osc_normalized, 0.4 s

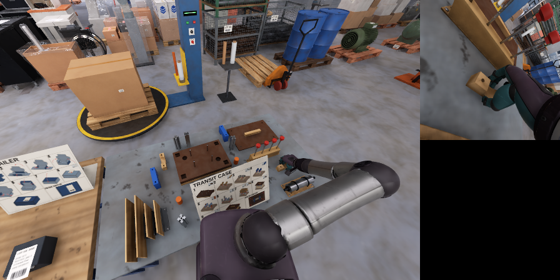R 482 -387 819, 7 -20 -98, 95 31 0, 28, tips 15 24 124, 24 67 126, 6 68 125, -10 40 67, -21 39 60. Base. Camera 18 147 1702, 63 -3 -77, -6 -100 0

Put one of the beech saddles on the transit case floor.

[0.000, -0.001, 0.097, 0.000, 0.000, 0.000, 0.78, 0.008, 0.096, -0.030, -0.005, -0.039, -0.017, -0.001, -0.037, -0.014, 0.000, 0.000, -0.022, 0.002, 0.000, -0.020, 0.000, 0.000, 0.000]
